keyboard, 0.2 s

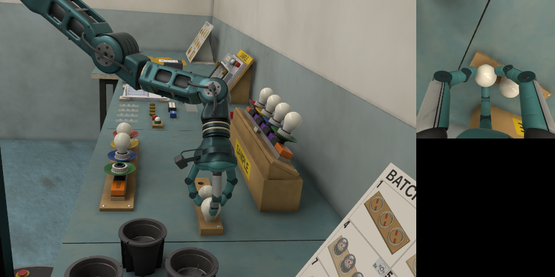R 40 457 826, 0 100 0, -12 0 99, 39, tips 0 -28 152, 24 14 152, -24 14 152. Base. Camera 1318, 2 34 94, 100 -7 0

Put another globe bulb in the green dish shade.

> r1 x19 thumb 0 16 -9 index -19 -11 -14 middle 19 -11 -14
